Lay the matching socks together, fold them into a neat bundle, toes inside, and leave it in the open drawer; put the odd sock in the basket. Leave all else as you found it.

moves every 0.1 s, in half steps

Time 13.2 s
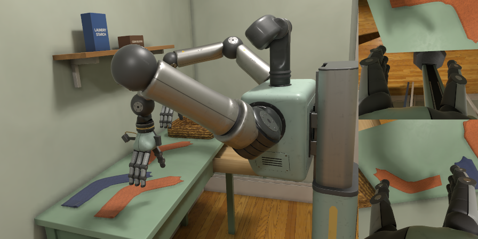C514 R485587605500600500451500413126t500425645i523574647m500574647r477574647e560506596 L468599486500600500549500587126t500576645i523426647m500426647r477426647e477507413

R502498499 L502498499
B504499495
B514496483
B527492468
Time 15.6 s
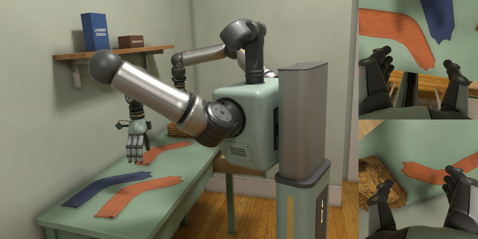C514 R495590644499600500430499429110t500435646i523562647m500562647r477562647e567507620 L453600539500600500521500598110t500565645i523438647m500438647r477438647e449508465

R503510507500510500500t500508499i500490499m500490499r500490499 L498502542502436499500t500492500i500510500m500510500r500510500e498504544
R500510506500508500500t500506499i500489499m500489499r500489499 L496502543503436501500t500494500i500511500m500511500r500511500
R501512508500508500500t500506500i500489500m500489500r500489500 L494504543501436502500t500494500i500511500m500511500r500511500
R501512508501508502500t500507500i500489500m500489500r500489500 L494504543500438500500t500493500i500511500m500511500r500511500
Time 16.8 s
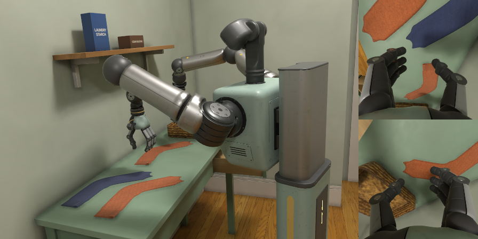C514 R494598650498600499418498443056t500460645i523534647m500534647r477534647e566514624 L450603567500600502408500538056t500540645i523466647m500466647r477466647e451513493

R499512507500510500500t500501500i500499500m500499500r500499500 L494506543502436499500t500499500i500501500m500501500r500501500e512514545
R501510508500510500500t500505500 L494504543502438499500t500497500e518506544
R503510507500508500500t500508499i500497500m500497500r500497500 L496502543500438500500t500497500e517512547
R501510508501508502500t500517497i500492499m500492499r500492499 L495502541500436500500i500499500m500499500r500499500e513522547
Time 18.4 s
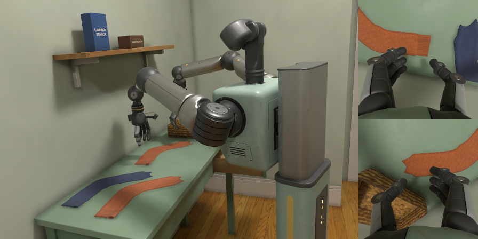C514 R493608658497600499407496465049t500466645i523533646m500533646r477533646e563521627 L445607604501600503478503403050t500535645i523467647m500467647r477467647e470527530

hold
L500500496
hold
R501498497
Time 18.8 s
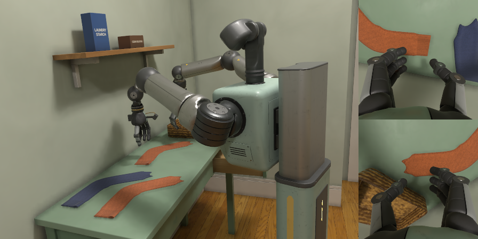C514 R493608658497600499407496464049t500466645i523533646m500533646r477533646e563521627 L444607604501600503477503403050t500535645i523467647m500467647r477467647e470527530

R502496495
hold
hold
hold
R500532500500502500500 L504534500
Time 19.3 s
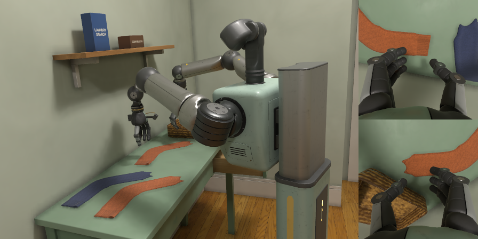C514 R493607657497600499407496464049t500466645i523533646m500533646r477533646e564521627 L444607604501600503477503403050t500535645i523467647m500467647r477467647e470527530

R500566504500504500500 L508568503
R500578504 L506578504
R499570503 L503568503
R502556499 L504556498
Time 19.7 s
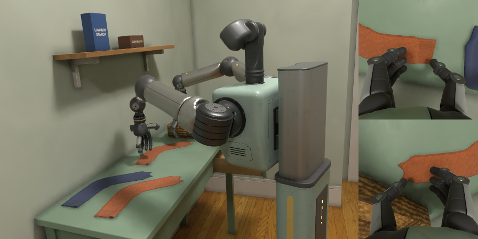C514 R493623659497600498406497466049t500466645i523533646m500533646r477533646e562530630 L445623605501600503477503403050t500535645i523467647m500467647r477467647e468536531

R503548497 L504550494
R503538497 L501538493
R500526496 L500528496
R501512497 L501514497
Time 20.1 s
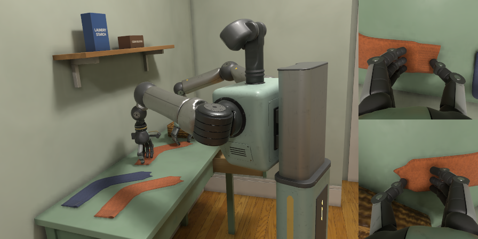C514 R493632659497600498406496466049t500466645i523533646m500533646r477533646e562535631 L446632605501600503477503403050t500535645i523467647m500467647r477467647e467541532

R501502497
Rt500499500
L501504497502500499500
hold
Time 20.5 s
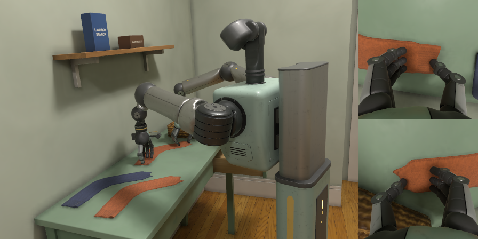C514 R493632659497600499406496466049t500466645i523533646m500533646r477533646e562535631 L446632605501600503477503403050t500535645i523467647m500467647r477467647e467541532

hold
R501504497
R501506497
R501506497t500498501
hold
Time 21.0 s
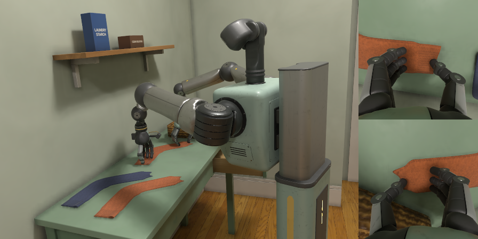C514 R493632659497600499406497466049t500466644i523533646m500533646r477533646e561536631 L446632605501600503478503403050t500535645i523467647m500467647r477467647e467541532

hold
R499504498t500500501
R497502497t500506499i500497500m500497500r500497500 L503502501t500494499i500503499m500503499r500503499
R496502495t500512497i500494499m500494499r500494499 L503502503t500488498i500506499m500506499r500506499
R496502495t500516496i500492499m500492499r500492499 L503502503t500484496i500509498m500509498r500509498
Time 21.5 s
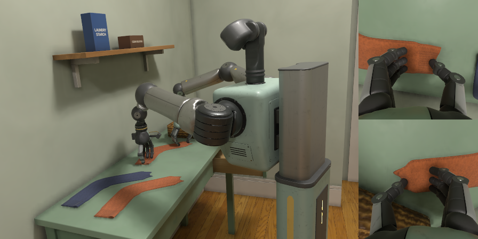C514 R492632659497600499406497466046t500468644i523531646m500531646r477531646e560536631 L446632605501600503477503403047t500533644i523468646m500468646r477468646e467542533

R496502495t500514497i500492499m500492499r500492499 L503502503t500486497i500508499m500508499r500508499
R496500495t500511498i500493499m500493499r500493499 L502500504t500489497i500507499m500508499r500508499
R496500495t500508498i500493499m500493499r500493499 L503498503t500492499i500507500m500507500r500507500
R496500495t500507499i500494499m500493499r500493499 L503498503t500493499i500507499m500506499r500507499
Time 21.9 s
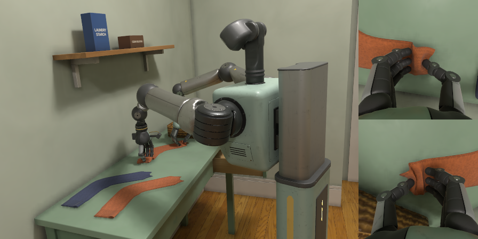C514 R491633658496600498406496466020t500484641i523522645m500522645r477522645e560536631 L446632607501600504477504403020t500517641i523479645m500479645r477479645e469542534

R496498495i500494500m500494500r500494500 L503498501t500494499i500506499m500506499r500506499
R496498495t500505500i500495500m500495500r500495500 L503498501t500495499i500505499m500505499r500505499
R495498493t500505500i500495500m500495500r500495500 L501498502t500495500i500505500m500505500r500505500
R493498494t500505499i500495499m500495499r500495499 L501498502t500496500m500504500
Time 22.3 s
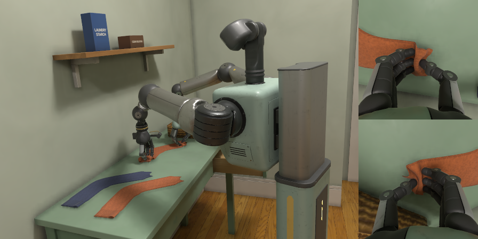C514 R490633658497600498406496466008t500489641i523515645m500516645r477516645e559536630 L446632608501600504477504403008t500510640i523485644m500485644r477485644e470543535

R494498496t500505499i500496499m500495499r500495499 L503498501t500496500i500504500m500504500r500504500
R496498495t500504499i500496500m500496500r500495500 L504500500t500496500i500504500m500504500r500504500
R496498495t500504499i500497500m500496500r500496500 L503498501t500496499i500504500m500504500r500504500
R496496495i500497500r500497500 L503496501t500496499i500504500m500505500r500504500
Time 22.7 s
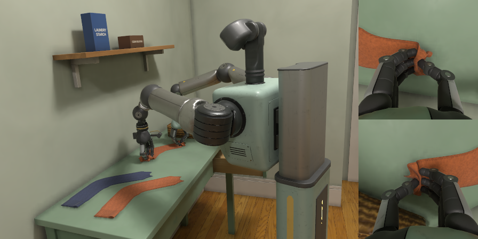C514 R488633657497600498406496466002t500493640i523511644m500512645r477511644e557536629 L447632610501600504477504403001t500507641i523490644m500488645r477490644e472544537

R496496495t500504499i500497500m500495499r500497500 L503496501t500495499i500504500m500505499
R496496495t500505499i500497500 L502498499i500503499m500506498r500503499
R498494496m500494499r500498500 L501496497t500495498i500503499r500503499
Rt500506498i500497499r500498499 L502494495t500494498i500503499m500507498r500503499
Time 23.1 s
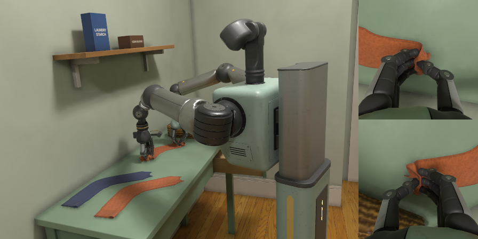C514 R488632657497600498406496466001t500494641i523508644m500512646r477508644e557536629 L447632611501600504477504403000t500506641i523493644m500488646r477493644e474545538

Rm500493498r500497499
R500496496t500506498m500492498 Lm500508498r500502500
Ri500498500 Li500502500
R501498497t500507497 Lt500494497m500509497r500502500
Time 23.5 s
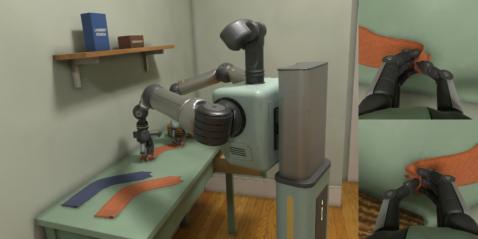C514 R487632657497600498406496466001t500494642i523506644m500512647r477506644e557536629 L447631611501600504477504403000t500505641i523495644m500488647r477495644e474544537

Ri500498500r500499500 Li500502500
Rm500491497r500498500
Rt500507497i500498500
L503498492r500501500
Rt500508497 L503496490m500510497
Rm500490497r500499500
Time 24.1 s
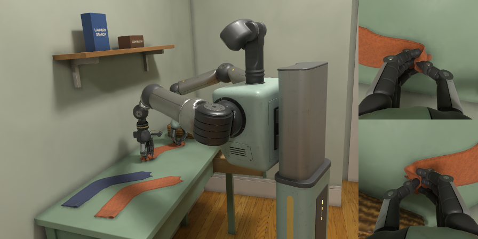C514 R488632657497600498406496466001t500494642i523505644m500513647r477504644e557536629 L447631610501600504477504403000t500505641i523496644m500488647r477497644e473544537

Ri500498500 L502498495t500493498
Rt500508496i500498499r500498499 Li500502500
R501496497i500497499m500489496r500498500 L502498495t500493497r500501500
R501490497t500509496 L502490495t500492497m500511496r500502500
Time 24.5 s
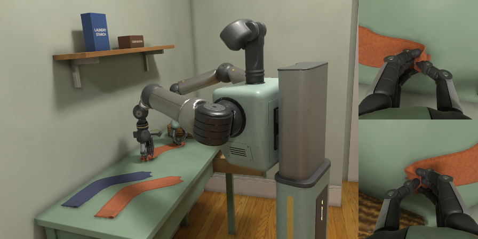C514 R488632657497600498406496466000t500495642i523504644m500513647r477503644e557536629 L447631610501600504477504403000t500504642i523497644m500488647r477497644e473543537

R500476496 L500476496i500502499
R500450496 L502452495i500502499m500512496
R501426497m500488496r500498499 L502430495t500492496i500503499r500502499
R501416497 L502420495
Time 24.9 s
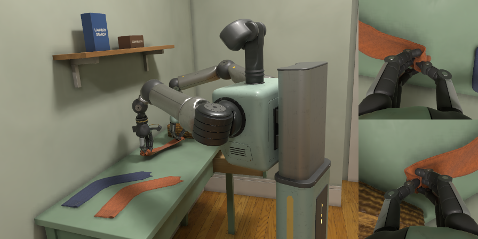C514 R487622657496600499406496466000t500495643i523503644m500513647r477503644e558531628 L447622610501600504477504403000t500504642i523498644m500487648r477498644e474538536

R500422496 L501426493e524466505
R500454496 L501458493r500501500
Lm500513495
L500500496
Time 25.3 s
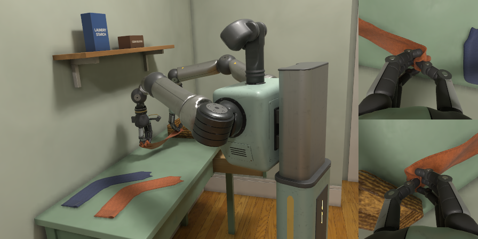C514 R487612657496600499406496466000t500495643i523502644m500513648r477502644e558526626 L447611610501600504477504403000t500504642i523499644m500487648r477499644e476533536

Lt500491496
hold
hold
Lr500501500
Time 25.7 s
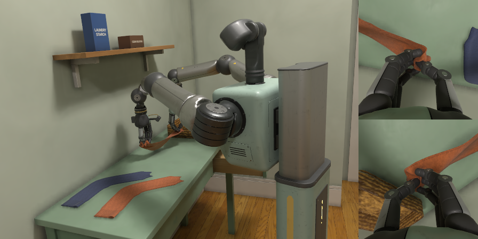C514 R487612657497600499406496466000t500495643i523502644m500513648r477502644e557526626 L447611610501600504477504403000t500504642i523499644m500487648r477499644e476533536

Lm500514495
hold
hold
Li500502500
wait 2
R502498456500506500500 L493500462500506500500t500491495
R503498412500512500500 L485500431500512500500
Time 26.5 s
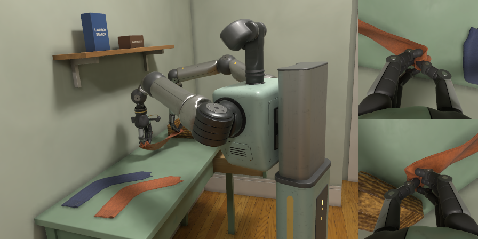C514 R488612654497600498405496468000t500495643i523502644m500513648r477502644e559526627 L447612608501600503475503403000t500504643i523500644m500487648r477500644e473531533

R500496394502514499500 L479496418500514500500
R500496394502514499500e511486500 L481496417500516500500
R502498400500514500500e503478492 L483500421500516500500i500501499
R503498402498514501500e497486493 L484500424500514500500
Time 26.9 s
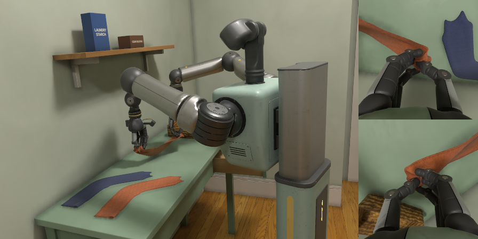C514 R488612631497600500403497478000t500495643i523502644m500513648r477502644e563522627 L442612590501600504465504407000t500504643i523500644m500487648r477500644e457525515

R503500402498514501500e491498495 L484500424499514498500r500501500
R501498402500512500500e487490488 L483498425499514498500
R501498400500512500500e478480479 L481498426500514500500
R502498398498514501500e474486478 L482500423500514500500
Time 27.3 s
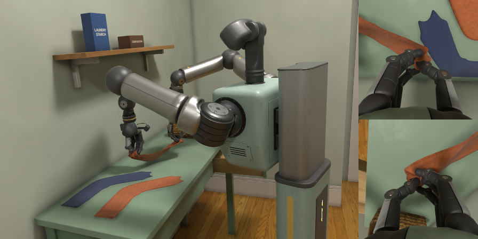C514 R488612610496600500401496488000t500495643i523502644m500513648r477502644e561519625 L438612574501600504455504411000t500504642i523500644m500487648r477500644e449522499

R502498400497514499500t500509496 L482500423500514500500
R502498400499514498500 L484500422500514500500
R501498402500514500500i500498500 L483498425500516500500e486490439
R503500406498512501500 L485498431497514499500
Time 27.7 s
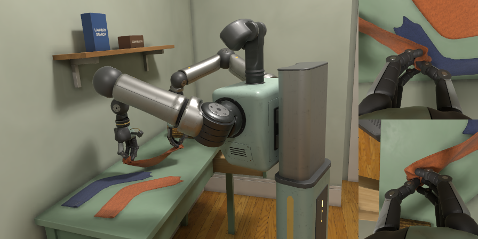C514 R488612588497600501400497498000t500496643i523502644m500513648r477502644e555518620 L434612558502600504445504417000t500504642i523500644m500487648r477501644e444520483

R505500442498508501500t500509495m500487495r500499500 L493498457497508499500
hold
Rm500486495 L503498501
hold
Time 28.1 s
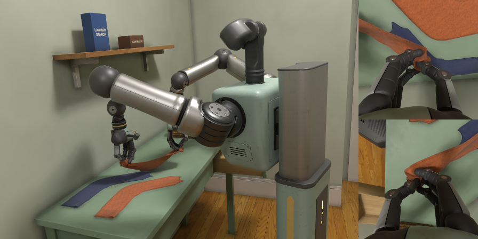C514 R489612581497600500400497502000t500496643i523501644m500513648r477501644e552518618 L433612552502600503442504419000t500504642i523500644m500487648r477501644e443520479

hold
hold
L500496500
R502498499 L502496504
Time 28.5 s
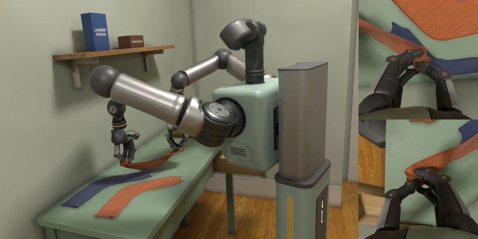C514 R489612581497600500400497502000t500496643i523501644m500513648r477501644e552518619 L432612552502600503442503419000t500504642i523500644m500487648r477501644e443520479

hold
hold
hold
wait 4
B500500505
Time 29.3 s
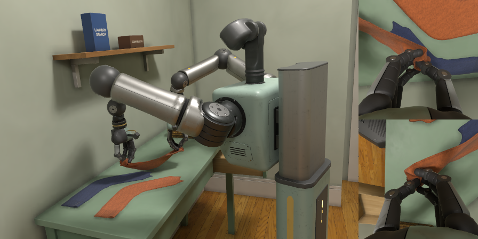C514 R489612581497600500400497502000t500496643i523501644m500513648r477501644e552518619 L432612553502600503442503419000t500504642i523500644m500487648r477501644e443520480

B500500519
B501501536
B501502550
B501502560
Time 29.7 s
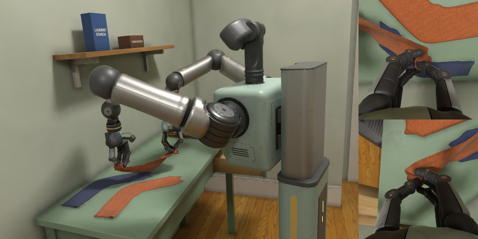C514 R481612572496600499400496492000t500496643i523501644m500513648r477501644e540518616 L428612539502600503450503413000t500504642i523500644m500487648r477501644e445520467

B501501565
B501501561
B501502553
L503498501501500502500 B500501540
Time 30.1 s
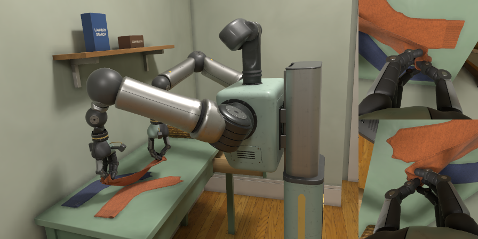C514 R468612553497600499404497474000t500496643i523501644m500513648r477501644e518518607 L422612511501600503467504406000t500504642i523500644m500487648r477501644e453520444

B500500523
hold
hold
hold
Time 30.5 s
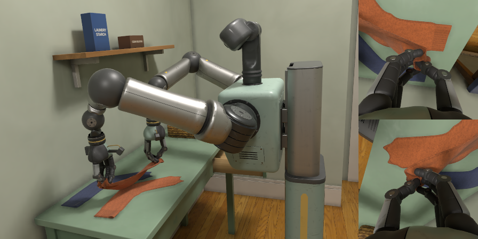C514 R466612549497600499405497470000t500496643i523501644m500513648r477501644e514518605 L421612505501600504471504404000t500504642i523500644m500487648r477501644e455520439

hold
hold
hold
hold
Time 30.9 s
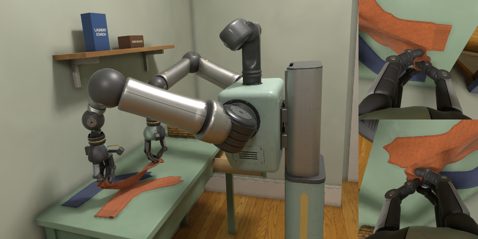C514 R466612549497600499405497470000t500496643i523501644m500513648r477501644e514518605 L421612505501600504471504404000t500504642i523500644m500487648r477501644e455520439

hold
R501526493500502500500 L498524496
R501552487500504500500 L496548491
R509556479 L506552483
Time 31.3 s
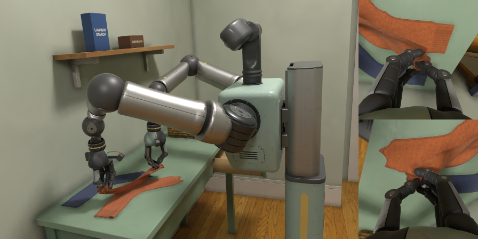C514 R466619548497600499404497472000t500496643i523501644m500513648r477501644e511522604 L421619504501600503471504404000t500504642i523500644m500487648r477501644e454523438

R522544474 L519544477
R530534473r500499500 L530534473
R530528473 L530526473
R521524476500500500500 L525524481498500501500
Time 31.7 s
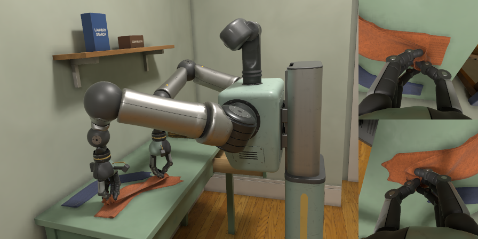C514 R471627541497600499404497472000t500496643i523501644m500513648r477501644e508527603 L426626498501600504471504404000t500504642i523500644m500487648r477501644e453527432

R508524484501500497500e484512481 L517524493496500500500
R496524491500500496500t500510495e485510478 L512524504496500500500
R493522494500500496500t500509495 L510520509496500502500e495504524
R504512500t500505497i500502500m500490496r500503500 L507512501496500502500t500496498i500497501m500511496r500497501
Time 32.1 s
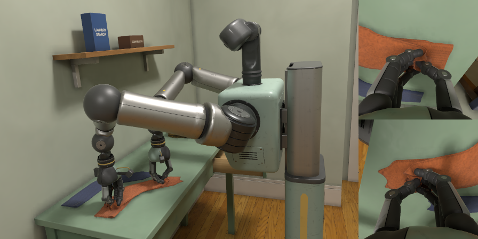C514 R471632539500600500404500472000t500496643i523501644m500513648r477501644e505529599 L428631498500600500471500404000t500504642i523500644m500487648r477501644e452529434

R512502504t500499501i500505502m500493498r500506502 L501502493t500501501i500494502m500507498r500494502
R515504505t500491503i500511503m500499499r500511503 L499502487t500509502i500488503m500501498r500488502
R517504504t500493502i500507502m500496498r500507502 L497502486500500500500t500507502i500493502m500504498r500493502
R517502504500500500500t500489502i500508501m500500499r500507501 L497502486502500499500t500510502i500493501m500501498r500492501
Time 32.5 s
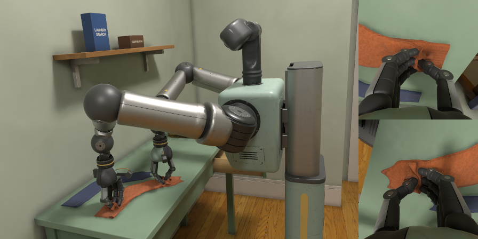C514 R473632540499600500404499472005t500490644i523509646m500512647r477509646e505530600 L427631496500600501471501404004t500509644i523491646m500488647r477492646e453529433

R515502505t500493501i500503501m500498499r500503501 L499500487i500497501m500502499r500495501
R515502505501500502500t500491501i500507501m500502500r500506501 L498500486t500510502i500494501m500498500r500492501
R517502504i500505501m500500499 L497500486500500500500t500507501r500495501
R517502506t500491500i500508500m500504499r500508500 L497500486t500510501i500493500m500495500r500492501
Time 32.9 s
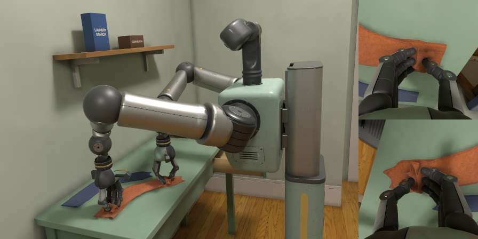C514 R476632541498600500404498472015t500482645i523515647m500515647r477514647e506529601 L427631494501600502471502404014t500518645i523485647m500486647r477485647e453529430

R516502507498500501500t500494500m500501499r500505500 L498500486502500499500t500506500i500496500m500497500r500495500
R516502507t500491500i500508500m500505500r500507500 L498500486t500508500i500493500m500495500r500493500
R515502505i500507500m500504500r500506500 L497500488m500496499
R517502504501500502500t500490500i500509500m500508500r500509500 L497500488500500500500t500508499i500493499m500494499r500493499
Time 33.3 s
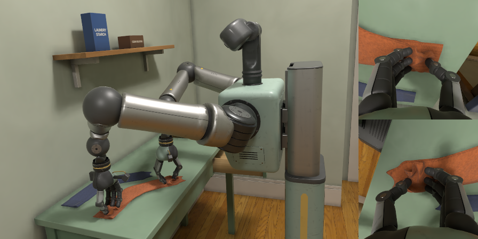C514 R478632541497600499404497472027t500476645i523523646m500521646r477522646e508530604 L426631491501600503470503405028t500525645i523478647m500479646r477478647e454529427

R515498505t500488500i500511500m500510500r500511500 L497496488t500510499i500491499m500491499r500491499
R508482503t500485499i500513499m500513499r500514499 L500480494t500513499i500488499m500488499r500488499
R500466500t500483499i500514499m500514499r500515499 L503466503t500515499i500489500m500486499r500489500
R500472500t500494500i500504500m500506500r500504500 L505472507t500507499i500495500m500494500r500495500
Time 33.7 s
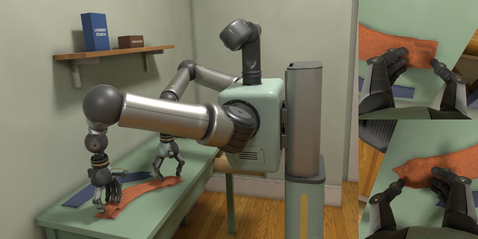C514 R479628542497600499404497472053t500462644i523536646m500533646r477536646e509527605 L426628490501600503471503404051t500536644i523467646m500467646r477467646e455528426

Rt500502501i500498501m500500501r500498501 Lt500500501i500499501m500499501r500500501
Rt500505501r500495501 Lt500496501m500502501
R500500500i500497500 Lt500496501
Rt500503500i500498500 Li500501500r500501500
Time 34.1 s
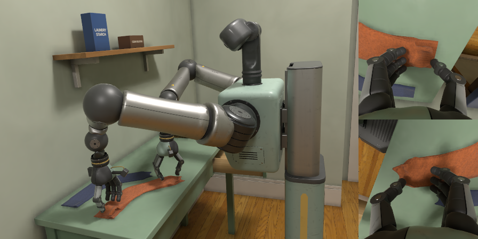C514 R478627542497600499404497472052t500464645i523534647m500534647r477533647e509527605 L426627491501600503471503404052t500536645i523466647m500466646r477466647e455528426

Rm500499500
hold
R503498503
hold
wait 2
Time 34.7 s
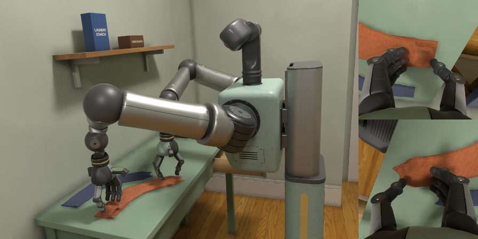C514 R479627542497600499404497472051t500465645i523533647m500533647r477533647e509527605 L426627491501600503471503404051t500535645i523467647m500467646r477467647e455528426

R508514503500498500500 L508510503500502500500
R512526504500494500500 L511522506502504499500
R510526503 L509526505
R505518502t500501500i500498500m500498500r500498500 L503520503t500498500i500502500m500501500r500502500
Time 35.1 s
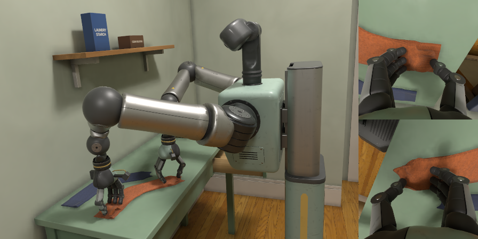C514 R480631542497600499405497469050t500465645i523533647m500533647r477533647e509529605 L427631492502600504469504405051t500535645i523467647m500467646r477467647e454530426

R503510501t500503500i500499500 L503508503t500497500e497498510
R500504500t500509498i500496499m500495499r500495499 L504502505t500491498i500505499m500504499r500505499e497496510
R497504499t500514497i500492499m500492499r500492499 L505504507t500485497i500507499m500507499r500507499
R496504500t500515497i500491499m500491499r500491499 L503504507t500484496i500508498m500508499r500508498
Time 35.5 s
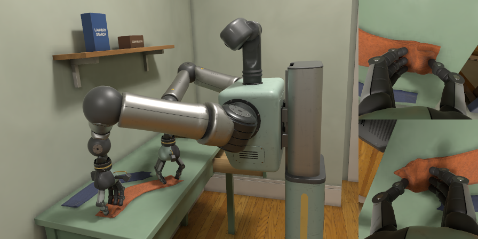C514 R479632542496600499405496469040t500472643i523530646m500530646r477529646e508530605 L427632492501600503469504405040t500528644i523471646m500470646r477471646e454529427

R497504499t500512497i500492499m500492499r500492499 L502502506t500487497i500508499m500508499r500508499
R498504501t500510498i500492499m500492499r500492499 L504500505t500490498i500508499m500508499r500508499
R498502501t500508498i500493499m500493499r500493499 L505500507t500493499i500507500m500507500r500507500
R498502501t500506499i500493499m500493499r500493499 L505500507t500494499i500506500m500506500r500506500
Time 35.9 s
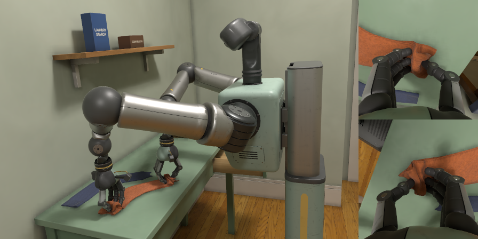C514 R478632542496600499405496469019t500484641i523521645m500521645r477521645e508530604 L428632494502600504469504405019t500515641i523479645m500479645r477479645e453530428

R498502501t500505499i500494499m500494499r500494499 L504498505t500495499i500506499m500506499r500506499
R497502499t500505500i500495500m500494500r500494500 L504500505t500495499i500506499m500506499r500506499
R497502499i500495500m500495500r500495500 L505500507t500495499m500505499
R498502501t500504500i500496500m500495500r500495500 L503500507i500504500m500505500r500504500
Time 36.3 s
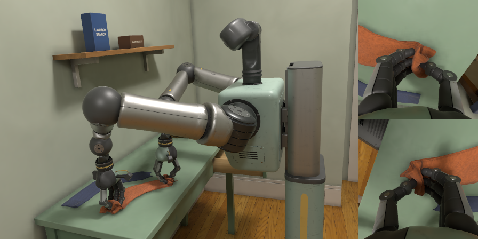C514 R477632541496600499405496469009t500489641i523515644m500516645r477515645e507530604 L428632495502600504469504405009t500510640i523485644m500484644r477485644e453530429

R498502501t500505499i500496500m500495499r500495499 L504500505t500496500i500504500m500505500r500503500
R497502499i500496499m500495499r500495499 L504498505t500496500r500503500
R497500499t500505498m500495499 L503498507t500494499i500503500m500505499r500503500
R498500501i500497500r500496500 L503498507i500504499m500506499r500503500
